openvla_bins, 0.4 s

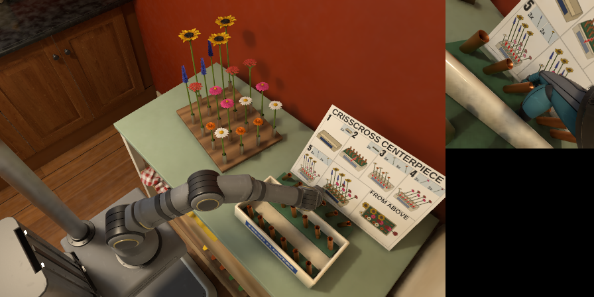R 314 189 1093, 1 58 81, 74 -55 39, 64, tips 13 1 105, 18 77 106, 3 78 105. Base. Camera 1017, -1 -58 -81

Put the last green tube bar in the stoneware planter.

128 128 128 128 128 128 182 128 131 128 128 126 128 128 124 128 128 128 128
